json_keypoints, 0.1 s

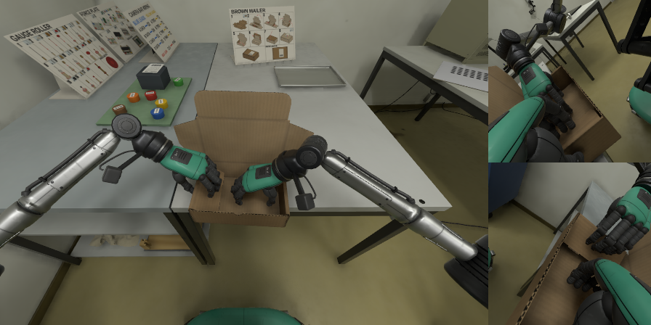R 443 -30 737, 1 0 -100, 10 99 0, 66, tips 15 7 124, 21 87 125, 4 88 125, -13 90 122, -28 92 108. L 450 112 778, -3 -13 -99, 17 98 -13, 36, tips 15 -22 124, 21 -71 125, 4 -75 125, -12 -69 122, -28 -72 109. Base. Head 0 34. Camera 193 0 1186, 66 0 -75, 0 -100 0
{"right": {"points": [441.9, -30.3, 856.8, 438.2, -73.2, 736.8, 447.0, 12.7, 736.9], "thumb": [15.0, 6.6, 124.3], "index": [20.8, 87.5, 125.1], "middle": [4.3, 88.3, 124.7], "ring": [-12.6, 90.1, 121.5], "little": [-27.6, 91.6, 108.4]}, "left": {"points": [453.6, 127.5, 896.5, 454.7, 138.8, 773.8, 445.3, 84.6, 781.3], "thumb": [14.8, -22.4, 124.5], "index": [21.1, -71.2, 125.5], "middle": [4.3, -74.8, 125.3], "ring": [-12.4, -69.1, 121.9], "little": [-27.6, -71.9, 109.0]}, "base": [0.0, 0.0, 0.000], "head": [-0.002, 0.601]}

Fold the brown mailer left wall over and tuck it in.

{"right": {"points": [442.2, -31.4, 846.8, 437.4, -75.7, 727.1, 446.3, 11.6, 726.6], "thumb": [15.2, 6.0, 124.5], "index": [20.9, 88.5, 125.1], "middle": [4.4, 89.0, 125.4], "little": [-27.7, 91.7, 108.6]}, "left": {"points": [453.4, 115.9, 886.6, 455.6, 135.3, 766.0, 447.8, 90.0, 767.3], "thumb": [15.8, -30.3, 122.5], "index": [21.1, -67.1, 124.5], "middle": [4.3, -72.8, 124.3], "ring": [-12.4, -67.6, 121.9], "little": [-27.6, -70.3, 109.0]}}
